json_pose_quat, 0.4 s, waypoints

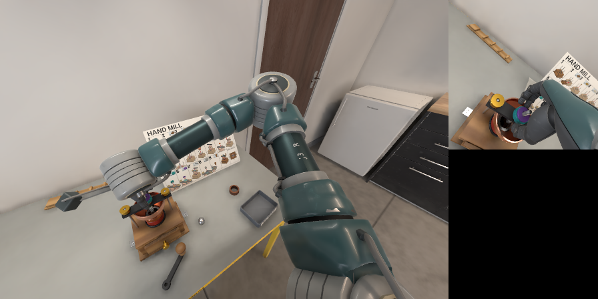R 485 2 189, 1 0 -100, 100 -1 1, 38, tips 15 20 124, 24 73 125, 6 73 125, -10 40 66, -21 39 59. Base. Camera 125 -51 587, 66 -44 -61, -56 -83 0
{"arm": {"position": [0.485, 0.002, 0.189], "rotation": [0.001, 0.711, 0.703, 0.004], "gripper": 0.038, "thumb": [0.015, 0.020, 0.124], "index": [0.024, 0.073, 0.125], "middle": [0.006, 0.073, 0.125], "ring": [-0.010, 0.040, 0.066], "little": [-0.021, 0.039, 0.059]}, "base": [0.000, 0.000, 0.000]}

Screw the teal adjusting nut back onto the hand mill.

{"arm": {"position": [0.485, 0.002, 0.190], "rotation": [0.000, 0.711, 0.703, 0.004], "gripper": 0.026, "thumb": [0.015, 0.025, 0.124], "index": [0.024, 0.066, 0.125], "middle": [0.006, 0.067, 0.125], "ring": [-0.010, 0.040, 0.065]}}
